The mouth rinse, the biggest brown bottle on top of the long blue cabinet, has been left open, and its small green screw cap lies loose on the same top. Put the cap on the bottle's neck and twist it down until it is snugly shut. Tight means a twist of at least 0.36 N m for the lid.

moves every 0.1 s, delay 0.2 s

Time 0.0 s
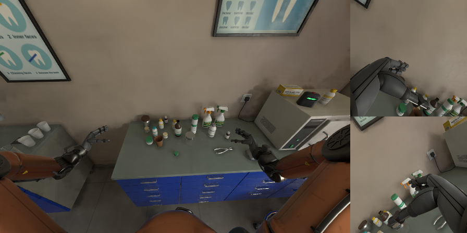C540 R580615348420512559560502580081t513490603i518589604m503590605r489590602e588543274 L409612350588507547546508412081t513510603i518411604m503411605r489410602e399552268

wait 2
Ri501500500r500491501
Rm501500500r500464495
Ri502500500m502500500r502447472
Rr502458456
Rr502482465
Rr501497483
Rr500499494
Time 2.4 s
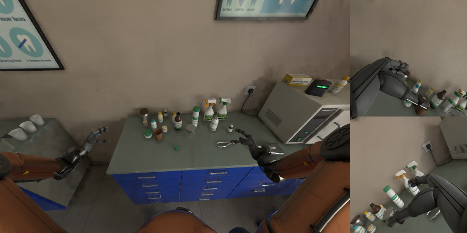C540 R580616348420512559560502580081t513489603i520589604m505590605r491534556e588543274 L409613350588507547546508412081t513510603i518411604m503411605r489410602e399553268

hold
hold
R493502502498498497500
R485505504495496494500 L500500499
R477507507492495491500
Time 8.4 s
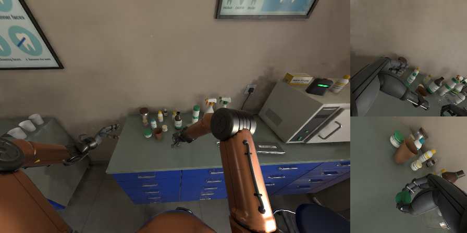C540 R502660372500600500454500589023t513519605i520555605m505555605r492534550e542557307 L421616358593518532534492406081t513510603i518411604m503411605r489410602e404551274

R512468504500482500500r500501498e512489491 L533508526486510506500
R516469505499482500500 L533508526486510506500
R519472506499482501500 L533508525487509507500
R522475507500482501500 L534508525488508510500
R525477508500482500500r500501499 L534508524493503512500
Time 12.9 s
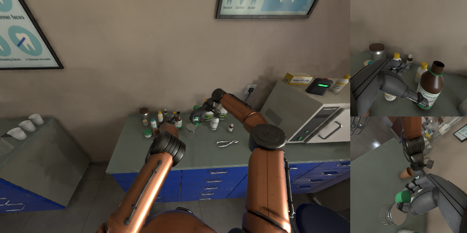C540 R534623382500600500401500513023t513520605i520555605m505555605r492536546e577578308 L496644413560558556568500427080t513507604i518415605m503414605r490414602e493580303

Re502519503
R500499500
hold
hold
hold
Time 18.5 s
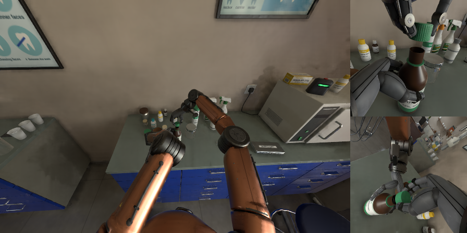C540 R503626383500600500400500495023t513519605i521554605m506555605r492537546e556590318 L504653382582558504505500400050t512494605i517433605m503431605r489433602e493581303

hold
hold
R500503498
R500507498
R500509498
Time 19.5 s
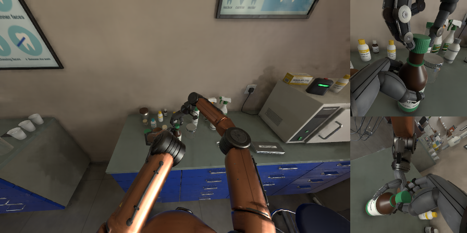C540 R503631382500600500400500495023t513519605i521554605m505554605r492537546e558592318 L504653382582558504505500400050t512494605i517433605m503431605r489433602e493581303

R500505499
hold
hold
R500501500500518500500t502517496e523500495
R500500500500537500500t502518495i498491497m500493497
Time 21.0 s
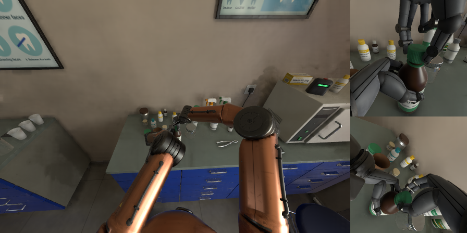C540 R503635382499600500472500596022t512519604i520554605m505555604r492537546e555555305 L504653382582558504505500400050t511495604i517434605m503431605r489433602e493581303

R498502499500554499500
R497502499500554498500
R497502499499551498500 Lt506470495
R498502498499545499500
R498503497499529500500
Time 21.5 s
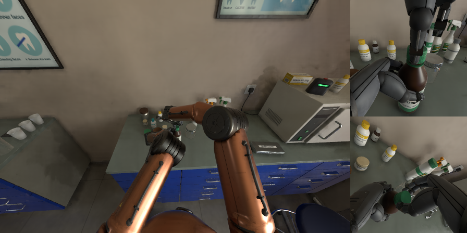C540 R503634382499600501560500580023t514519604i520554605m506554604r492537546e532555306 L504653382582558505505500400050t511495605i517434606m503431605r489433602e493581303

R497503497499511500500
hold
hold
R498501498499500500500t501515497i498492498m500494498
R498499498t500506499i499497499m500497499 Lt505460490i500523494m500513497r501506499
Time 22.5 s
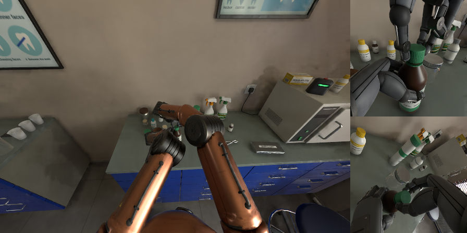C540 R503634382500600500589500546026t514517605i520556605m506556605r492537546e522564308 L504653382582557505505501400049t513494605i518434606m503431605r490433602e493581303

Ri499510500m500508501r500499504 Li499525493m501514497r501507499
Ri499503500m500502501r500499505 L499499499
Ri500499500m500499500r500499504
Ri500497500r500499504 Lt501458488
hold
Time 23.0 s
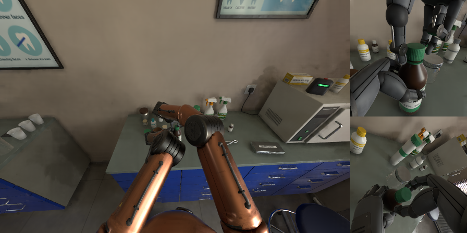C540 R503634382500600500589500546045t513512605i520569605m506568605r492535551e522564308 L504653382582557504505500400049t516493605i518433606m503431605r489434602e493581303

R500499500500490500500
R500500500500473500500e522480495
R501499499500459500500 Lt500458488
R501499498500451501500
R500500498500447501500
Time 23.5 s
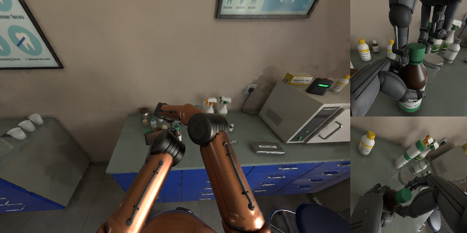C540 R503635382500600500578500562043t513512605i520567605m506567605r492534555e526560307 L504653382582557504505500400049t515493605i518433606m503431605r489434602e493581303

R499500499500446501500
R500499499500450501500e545501499
R500499500500457501500
R501499500500462501500
R500499500500464501500e541527509
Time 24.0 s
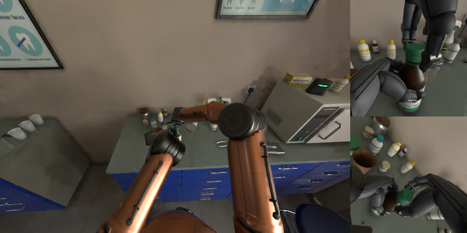C540 R503635382500600499494501600043t513512605i520567605m506567605r492534555e548552304 L504653382582557504505500400049t514493605i518433606m504431605r489433602e493581303

R500500501501465501500
R501500501501464501500
R501499500500462500500
R501499500500459500500
R500500500501457501500
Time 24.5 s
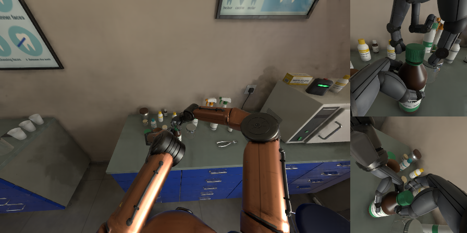C540 R503635382500600500431500572043t513512605i520567605m506567605r492534555e568568308 L504653382582558504505500400049t514493605i518433606m504431605r489433602e493581303

R500500500501456500500
R500500500501459500500
R499500499500475500500
hold
R501499499500499499500
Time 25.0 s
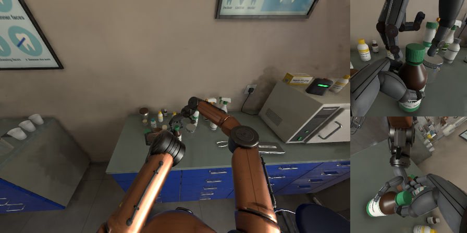C540 R503635382500600500400500510043t513512605i520567605m506567605r492534555e561589316 L504653382582558504505500400049t514493605i518433606m504431605r489433602e492581303

Lt500458488m500514496r501507499
R500500500
Re501503499
Re501507500
Re501511501
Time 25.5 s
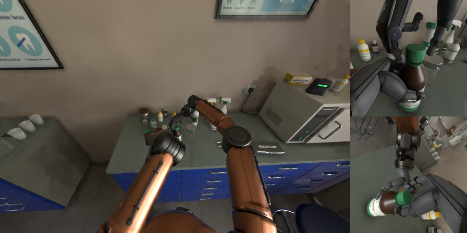C540 R503635382500600500400500495043t513512605i520567605m506567605r492534555e558590317 L504653382582557504505500400049t512493604i518434606m503431605r490433602e493581303

Re500513502
Re500511501
hold
Lt504458488
hold
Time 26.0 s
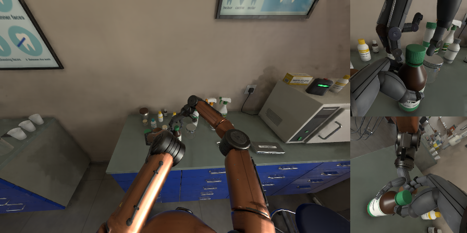C540 R503635382500600500400500496043t513512605i520567605m506567605r492534555e559595318 L504653382582558504505500400049t511493604i518434606m503431605r490433602e493581303

hold
R499498499t500505500i500495500m500495500e499502501
R498497499e499503500
Ri500495500m500495500
R499498499t500504500i500495500m500495500
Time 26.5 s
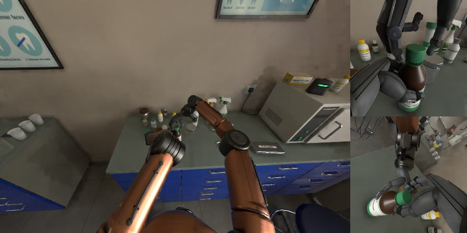C540 R503635382500600500400500496041t513513605i520565605m506566605r492534555e558595318 L504653382582558504505500400049t512493604i518434606m503431605r490433602e493581303

Rt500504500i500495500m500495500
R500499500t500504500i500495500m500495500
Rt500502500i500495500m500495500
Rt500499500i500495500m499500500
Rt500502500i500499500m500499500
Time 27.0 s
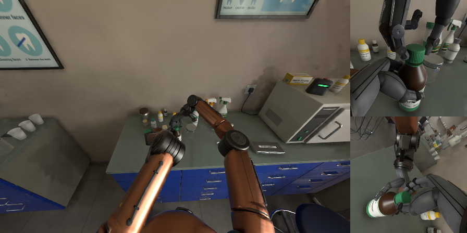C540 R502634382500600500400500496027t513518605i520557605m506558605r492534555e558596318 L504653382582557504505500400049t512493604i518434606m503431605r490433602e493581303

Rt500510498i500498499m500497499r500500499
Rt501517496i499495498m500493498r500500497
R500499499500503500500i499494498
R500499500500519500500i499493498m499493497
R500499501500536500500m499492497r500500498
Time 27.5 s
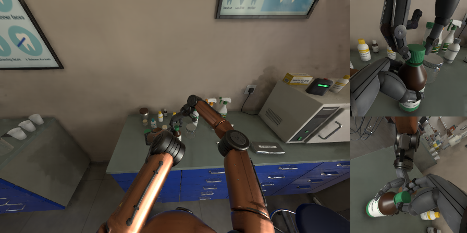C540 R502634382500600500400500496024t513520605i520555605m506557605r492534554e558596318 L504653382582558504505500400049t512493604i518434606m503431605r490433602e493581303

R499498500501545500500t501515496i499493498r500500498e536469485
R498499499500546500500r500500498e518444483
R499500500500544501500t502516496i499492498r500500498e497434484
R500500501500541501500t502517495m500491497r500500498
R500500500499539501500t503518495i499492498r500500498e468448488
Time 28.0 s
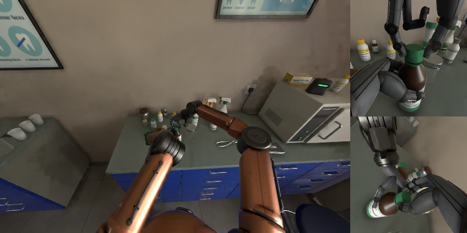C540 R502634382501600500417501555023t512520604i520555605m505556605r492534551e571582312 L504653382582558504505500400049t513493604i518433605m503431605r490433602e492581303

R501500500499539500500r500501498
R501499501500539500500t503519495i498491498
R501499501501534500500i498491497e464481494 Lt504458488
R501499501501520500500r500501499
R501499500500507500500
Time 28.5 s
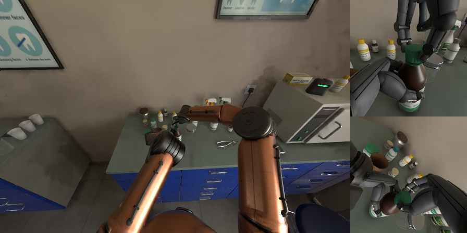C540 R503634383500600500476500597022t512520604i520554605m505556605r492535548e555556306 L504653382582557504505500400049t513493604i518433606m503431605r490433602e493581304

hold
hold
hold
hold
R499500499
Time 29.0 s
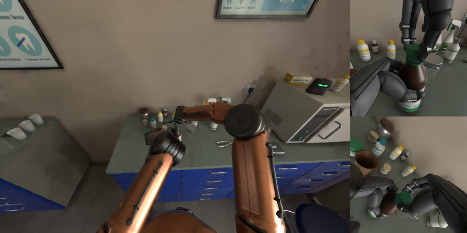C540 R503634383500600500494500600022t512520604i520554605m505556605r492536547e550554305 L504653382582558504505500400049t514493605i518433606m503431605r490433602e493581303

hold
hold
R500499500500511500500
R500499500500521500500t504528490i498487496m500487495
R500499499500525500500t506534486i498484494m500484493
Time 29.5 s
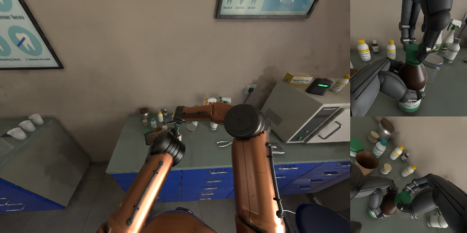C540 R503634383500600500494500600022t512520604i520554605m505556605r492536547e550554305 L504653382582558504505500400049t514493605i518433606m503431605r490433602e493581303

R501499500500526500500t508535485i498483494m499482492
R501499500500526499500 Lt502458488m501514496
R501499499500524499500t512535484
R501499499500514500500
R501499499500505500500
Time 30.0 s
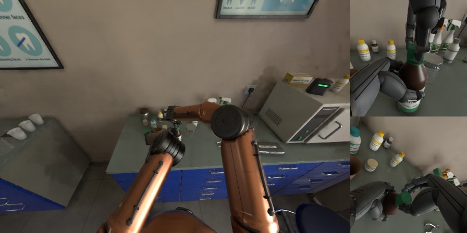C540 R503634383500600500537500593020t506521604i521551605m505556605r492536547e539554306 L504653382582558504505500400049t513493605i518434606m504431605r490433602e493581303

Rt515535484m499480491
hold
hold
Rt516536483i496486494
R501499500
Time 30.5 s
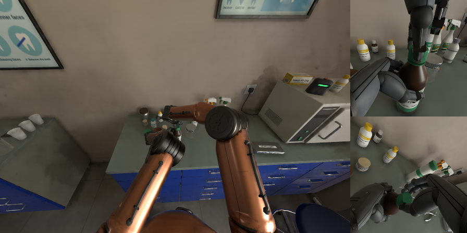C540 R503634383500600500548500588020t507521604i521550605m503557605r492536547e536555306 L504653382582558503504500400049t512493604i518434606m504431605r490433602e492581303

hold
hold
Lt506458488i498525493
hold
hold
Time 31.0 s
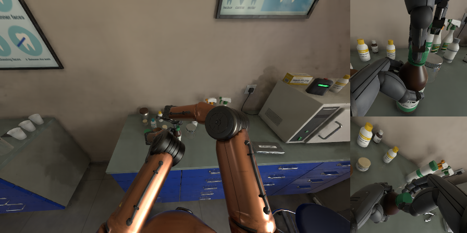C540 R503634383500600500548500588020t509521604i520551605m503556605r492536547e536555306 L504653382582558503504500400049t511493604i518434606m504431605r490432602e492581303

R501498500500509500500
R501498499500516500500t515536483
R500499499500519500500
R501499499500518500500
R501498499500512499500
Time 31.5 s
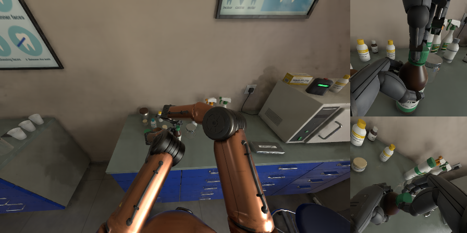C540 R503634383500600500557500582020t509521604i520551605m503556605r492536547e534556307 L504653382582558503504500400049t512493604i517434606m504431605r490432602e492581303

Lt508457488
Ri498487495m501477489
Rt494514493i499491496m501488494 Lt510455488i499522494m499513497r500507499
Rt491508497i499491497m500494498
R498495498t490502501i499493498m500499501
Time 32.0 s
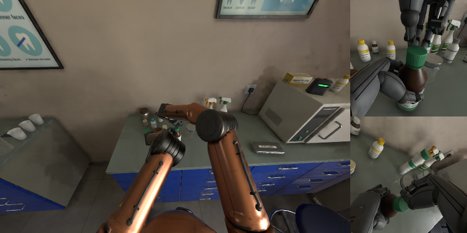C540 R504634383500600500571499571000t525545596i518544602m504543601r492536547e530559308 L504653382582558504505501400049t510495604i517435605m504432605r490433602e493581303

R498489499t488483508i502506502m501510506r500498509
R498482499t493483508i501505502m501511505
R498478499t489480507i502509502m501514504
R499482499t493476502i501518501m500520501 Lt502458488i500525493r501506499
R500488499t495478500i500520500m500520500
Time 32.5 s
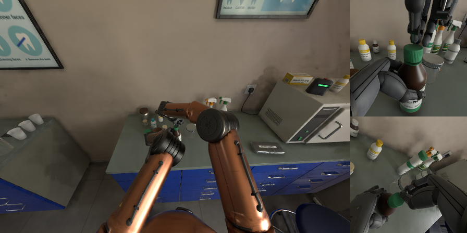C540 R504629383500600500571500571000t519536602i519549605m505548604r492534554e530557307 L504653382582557504505500400048t516493605i516433605m503432605r490434602e493581303

R500494500
Rm500506500 Lt499458488r501506499
R500499499t500497500
hold
R500499499500497500500t500502500i500498500m500498500 Lt498458488
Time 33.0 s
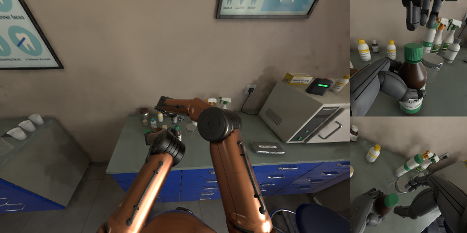C540 R504624383500600500571500571049t513509604i520570605m505571605r492534556e531555305 L504653382582558504505500400048t517493605i515433605m502432605r490435602e493581303

R500500500500481501500t500502500e519492497 L500497499501500501500
R500500500500464501500 L500495499503500502500
R501499499500453500500 L501496499505500503500
R500499498500448500500 L500499499506500504500
R500499499500450501500 L500502499505500504500t499458488
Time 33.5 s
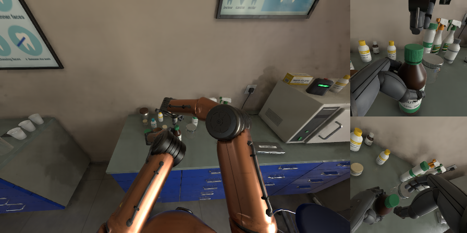C540 R504624383500600500548500588047t513510604i520569605m505569606r492534556e538552304 L504652382581559505505502400048t515493605i516433605m502431605r489434602e494580303

R500499500500456501500e541511502 L500503500
R500498500500473501500 L500502500501500501500
hold
hold
Lt499458488i501526493
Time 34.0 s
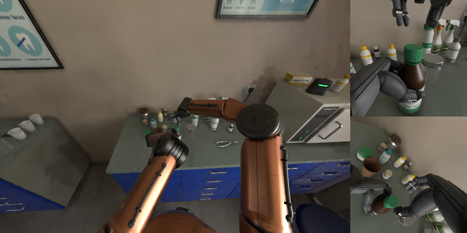C540 R504624383500600500471500596046t513510604i520568605m505569606r492534556e557553303 L504653383578562510505509401048t514493605i516433605m502431605r489434602e495581302

hold
hold
R500500500
R500501500 Lt498458488
hold
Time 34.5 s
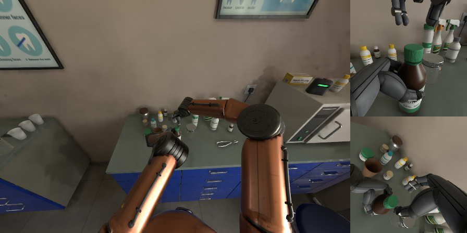C540 R504624383500600500470500595046t513510604i520568605m505569606r492534556e558553303 L504653383578562510505509401048t514493605i516433605m503431605r490434602e495581302

hold
hold
R500505499
R500512498
R499518497 Lt497458488
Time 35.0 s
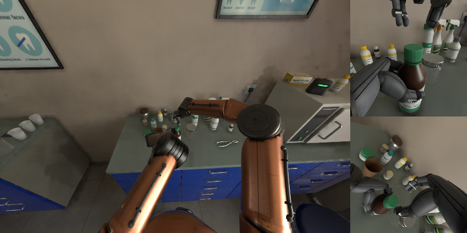C540 R504624383500600500470500595046t513510604i520568605m505569606r492534556e558553303 L504653383578562510505509401048t514493605i516433605m503431605r490434602e495581302

R499520498t500501500m500499500
R500517499t500505500i500497500m500497499r500500499
R500513499t500501500i501500500m500499500r500500499
R500508500t500505500i500498500m500497500
Rt500499500i500499500m500499500r500500501
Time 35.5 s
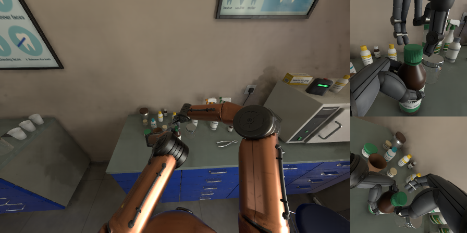C540 R504633382500600500470500595044t513511604i520568605m505568605r492534556e556555305 L504653382578562509505509401048t513493605i516433605m503431605r490434602e495581302

R500499500t500499500i500499500r500500501
hold
hold
hold
Rt500505500i500495500m500495500 Lt496458487m502514496
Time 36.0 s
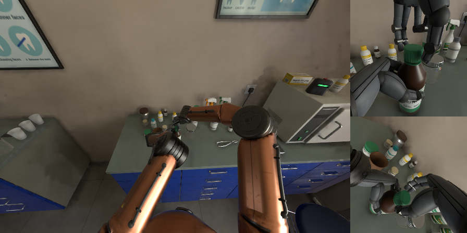C540 R504635382500600500470500595041t513512604i520566605m505566605r492534556e556555305 L504653382578562509505509401048t513493605i516433605m503431605r490434602e495581302

R500499500
Ri500495500m500495500
Rt500504500i500495500m500495500
Rt500499500i500495500m500495500
Ri500494500m500495500
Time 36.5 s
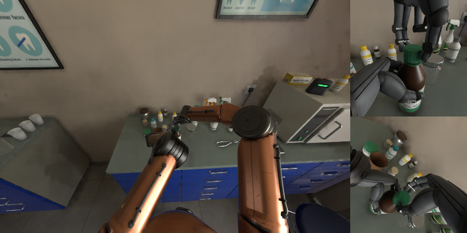C540 R504635382500600500470500595033t513516604i520561605m505561605r492534556e556555305 L504653383578562509505509401048t512493604i516434605m504431605r490433602e495581302

Ri500494500m500495500
Ri500494500m500495500
Ri500499500m500495500
Rm500495500 Lt498458488i501524494
Rm500495500
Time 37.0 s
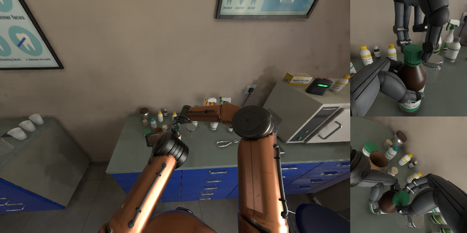C540 R504634382500600500470500595027t513514604i520554606m505554605r492534556e556555305 L504653382578562509505509400048t512494604i516434605m504431605r490433602e495581302

Rt500509499i499494499m500497499r500500499
R500500500500506500500t501522496i498489497m500493496r500500497
R500500500500513500500t503531490i498485494m499489493
R500499500500517500500t503526492i498487495m499490494 Lt499458488r500507499
R500499500500518500500t505527492i498487495m499489494r500500498
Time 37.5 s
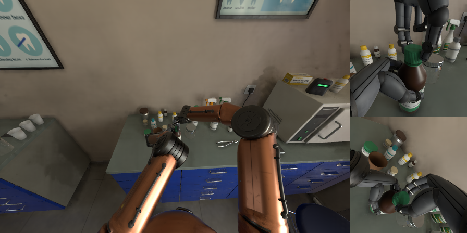C540 R504635382500600500474500596023t512515605i520552606m505550605r492534555e555555305 L504653382578562509505509400048t512494604i519434605m504431605r490433602e495581302

R501499501500518499500t508529490i497485494m500487493r500500498e487498500
R501499501500516499500t510533488i497484493m500485492r500500498
R500499500500509500500t510534487i496483493r500500498 Lt501458488m499514497
R500499500500503500500m498484492r500500498
Rt511534487r500500498
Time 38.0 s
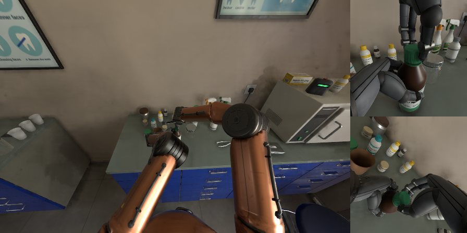C540 R504635383500600500505500600021t508517604i521551605m506551605r492534551e547553305 L504653383578562509505508400048t511493604i519434605m505431605r490433602e495581302

hold
R500499500500502500500t513534487i499483493r500501498
R500499500500507500500
R500499500500512500500
R500499500500515500500t514534487m501487493r500501499
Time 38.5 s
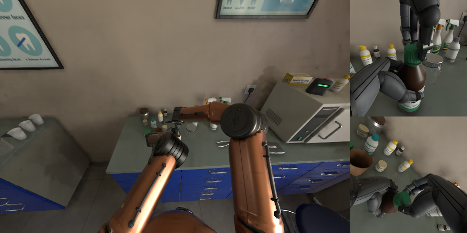C540 R504635383500600500508500600020t507518604i519551605m503549605r492534548e547553305 L504653383578562509504508400048t511493604i519434605m504431605r490433602e495581302

R501499500500515499500 Lt502458488m500515496
R501499500499509499500
Rt516534486i495483492
R500499500500502500500
Rt518534486m500486492
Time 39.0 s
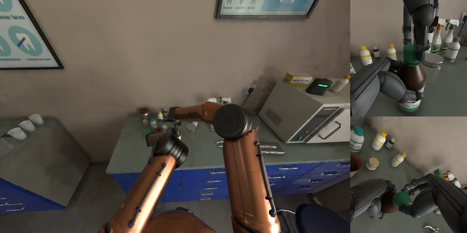C540 R504635383500600500528500596019t506518604i522550605m504549605r492536547e542553305 L504653383578562509504508400048t511493604i519434605m503431605r490433602e495581302

R500499499 Lt503458488
hold
Rt519534486i498481492m503490495
R501499500500506500500
R500499501500510500500i495480491m503492496 Lt504458488
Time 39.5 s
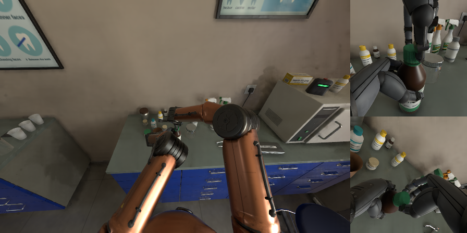C540 R504635382500600500529500596018t506519604i519552605m500547603r492536547e541553305 L504653382578562508504508400048t511493604i519434605m503431605r490433602e495581302

R498499501500507500500i489478488
hold
hold
R499499500500493500500t512524492i495482492m500497498
R499499500500487500500t505509498i498494498m500499499
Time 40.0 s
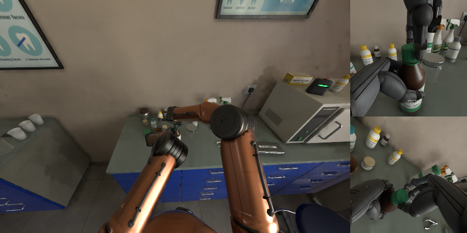C540 R504634383500600500537500593015t510521604i522552605m504543602r492536547e540553305 L504653383578562509504508400048t513493604i518433605m503431605r490433602e495581302

R499499500500490500500t499499500i499501500m500501500
Rt499497500i499503500m500504501
Rt500496500i500504500m500505501
Rt502487500i499517500m500520502r500499504
R499500499t503479500i499521500m500530502
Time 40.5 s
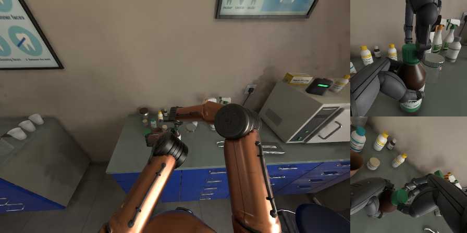C540 R504634383500600500525500597020t510517604i523554606m504545602r492536547e542553305 L504653383578562509505509400048t514493604i518433605m503431605r490433602e495581302

R500499499t503496500i498504499m501514501r500500505
R500491499t501494499i498507499m501512500r500499505
R500481499500500501500t501495500i499509500m501510501
R501474499500500503500t500492500i499513500m501513500r500499503
R504471499501501505500t500498500i499505500m500505500 L500498500
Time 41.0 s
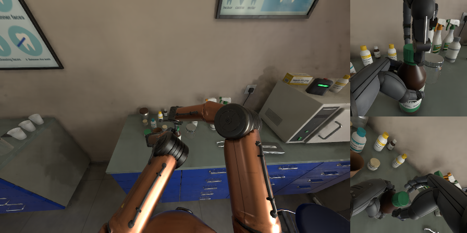C540 R504633383500600500524500597053t512504604i521569605m505570605r492535553e543552304 L504653382578562509505509401048t514493604i518434605m503431605r490433602e495581302

R513469497503501510500t500495500i499507500m500507500 L500492502
R524470494504501514500t500495500m500506500 L501486506
R535478491504501516500t500493499i500507499m500508500e541483475 L502486515501499500500
R542488490504501517500e542487474 L502491523500496500500
R545494490504501517500e539490473 L501495527500491500500
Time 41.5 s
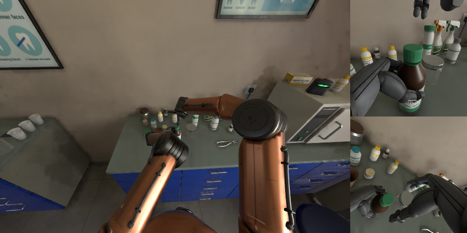C540 R509617381486599504526499597079t512494604i520586605m505585605r492534555e552544296 L504651384578562509505509401048t513493604i518434605m503431605r490433602e495579302

R545496489505501517500 L501497527500486500500
R545497489505501517500 L502498528501482500500
R543497489504501517500 L503498529501481500500
R538498491503501515500 L503499530500480500500
R532498493503501512500 L503499530500480500500i498525493m501515496
